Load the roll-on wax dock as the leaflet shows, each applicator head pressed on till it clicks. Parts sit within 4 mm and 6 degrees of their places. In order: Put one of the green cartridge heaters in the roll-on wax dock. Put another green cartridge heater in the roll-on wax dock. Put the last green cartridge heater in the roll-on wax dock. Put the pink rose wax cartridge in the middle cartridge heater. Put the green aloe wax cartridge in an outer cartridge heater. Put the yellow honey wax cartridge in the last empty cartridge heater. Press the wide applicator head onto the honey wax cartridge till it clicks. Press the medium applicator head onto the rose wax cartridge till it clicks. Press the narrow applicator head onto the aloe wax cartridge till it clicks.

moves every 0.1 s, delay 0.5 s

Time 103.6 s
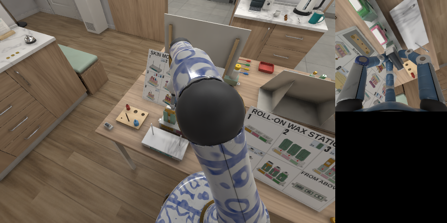C554 R505631357500600492401499489017t500486644i524513647m491500642e512547285

Rt500507497m511501495
Ri481485490m511502495
hold
hold
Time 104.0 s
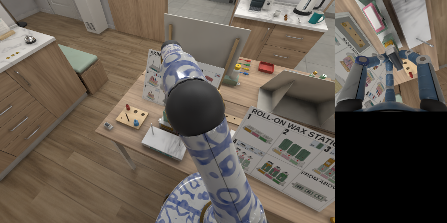C554 R502636360499600492401498485017t500486643i522515647m491499642e511550288

R501501500498496501500i481485490
R503503501497493502500m511503495
R502505502497494501500i482484490
R501506501m511503496
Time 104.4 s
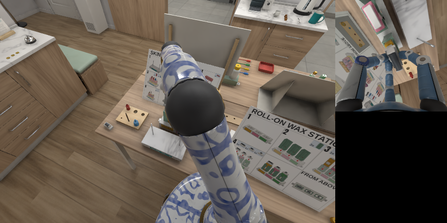C554 R502637360499600492401498485017t500486643i522514647m491499641e511550288

R500505500500500500500
R500504499
R500504499
R500504500
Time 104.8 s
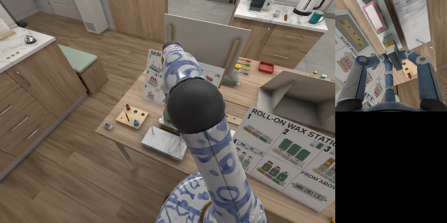C554 R502637360498599490402496480017t500486644i523514647m491499641e512550289

R500503500
R500502500
hold
hold
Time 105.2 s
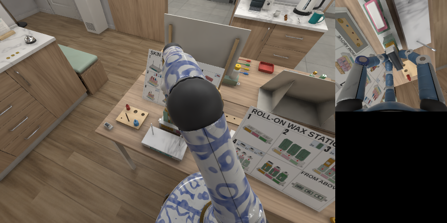C554 R502639361498599489402496478017t500486644i523513647m491499641e511551291

R500504500t500514492i474480484m518500491
R500506500t500515491i472479482m519499489
R500508499500499500500t500515491
R500509499i471479482
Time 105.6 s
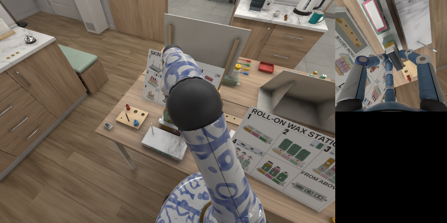C554 R502641361498599489402496478017t500486644i523513647m491499641e511552291

R500510500500499500500m518501491
R500511500500499500500
R500511500500499500500t500513493i469482482m517497489
R500510500500499500500e495504501
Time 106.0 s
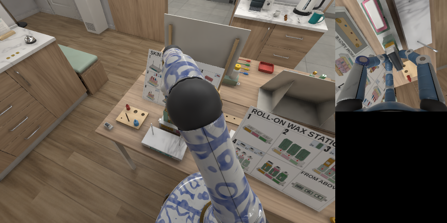C554 R502641361498599489402496478016t500487643i523513646m492498641e511552291

R500510500
hold
R500509500m516498491
hold
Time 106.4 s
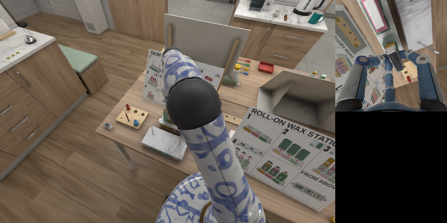C554 R502643361498599489403495477015t500488642i523513646m493498640e511552292

Rt500512494
hold
hold
R500510500
R500511500
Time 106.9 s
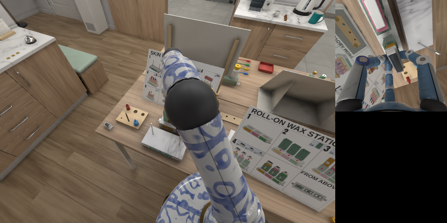C554 R502644361498599489403495476014t500489642i522515646m493497639e510553292

R500512500
hold
R500512499
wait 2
R500508500500498499500
R499504500500497499500
R499500500
R500498500
R500496500
R500494500
R500494500
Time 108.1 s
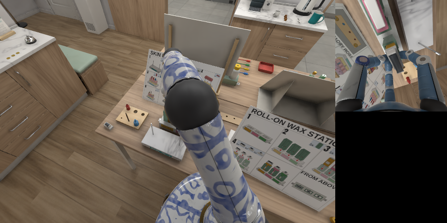C554 R502644361498599489404496474014t500489642i522515646m493497639e510553292

hold
R500500500
R500503500t500513492i473479482m517498490
R500504499
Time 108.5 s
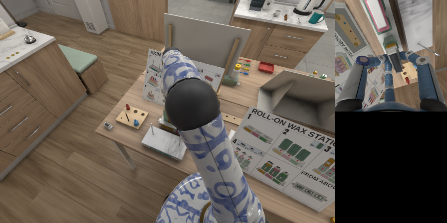C554 R502642361499599489404496473015t500488642i521516646m492497640e511552291

R500505499
R500504500
R500502500
hold
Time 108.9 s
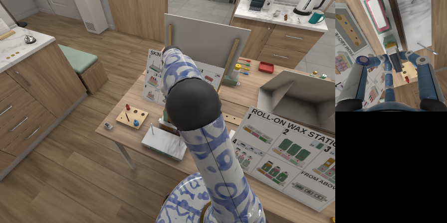C554 R502642361499599489404496473015t500488642i521516646m492497640e511552291

hold
Rt500507497i485488493m509499496
Rt500501500i499500500m501500500
Rt500499500i501500500m499500500
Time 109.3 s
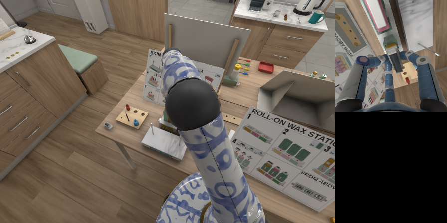C554 R502643361499599489404496473015t500489642i521516646m493497640e511553292

Rt500498500i501500500m499501500
Ri501500500m498501500
Rt500498500i501501500m498502500
Rt500488502i508503500m486512504
Rt500477502i513505499m475519505
Rt500477503i514505500m474521505
R500500500i508503500m485513503
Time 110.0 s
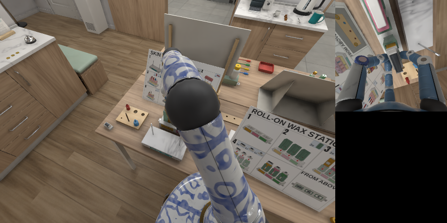C554 R502644361499599489404496473019t500486643i523517647m491497640e511553291

Ri503500500
Ri499498500m499502501
R500497500
R500493500t500499500
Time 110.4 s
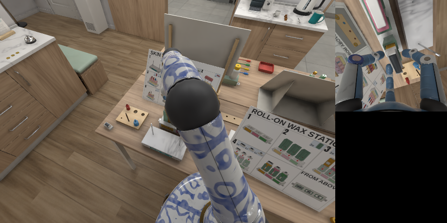C554 R502644361499599489404496473056t500466645i534521647m470514645e511553291

R500485499
R499475499
R492469498501503500500
R481467496502508499500e495493486
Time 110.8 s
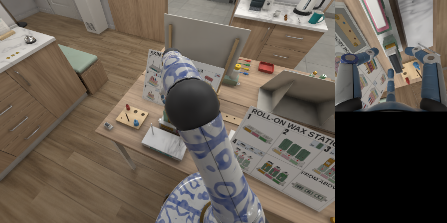C554 R502644361499599489404496473066t500460646i537521647m464520647e511553291

R471474493504512498500e489496484
R464484492505515499500e486497483
R465493492505515499500
R469498493504513499500
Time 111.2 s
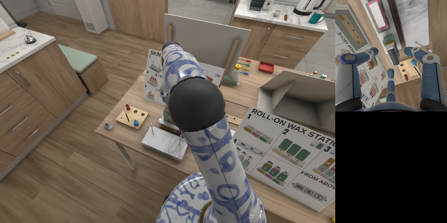C554 R501634360498599490403496475066t500459646i536521647m464520647e512550289

R477501495503510500500
R486502497502506500500
R493502498501503500500
hold
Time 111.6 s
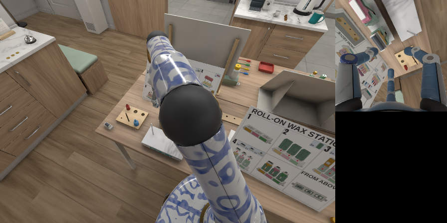C554 R489626358499600496400499492066t500459646i536521647m464520647e508548283

hold
hold
B500502500
B499509500
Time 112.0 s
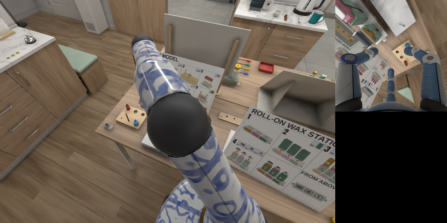C554 R480627356501600500400501505066t500459646i536521647m464520647e504549279

B499518500
B498527499
B498532499
B498535499
B498534500
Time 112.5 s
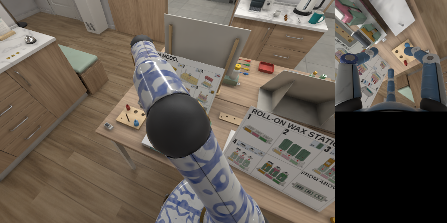C554 R480627356500600500400500505066t500459646i536521647m464520647e503549279

B498531500
B498524500
B499514500
hold
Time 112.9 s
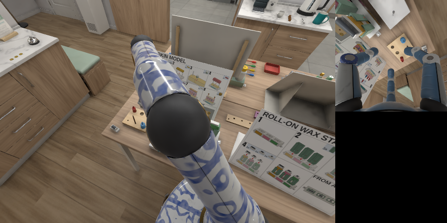C554 R480627356500600500400500505066t500459646i536521647m464520647e504549279

hold
hold
hold
hold
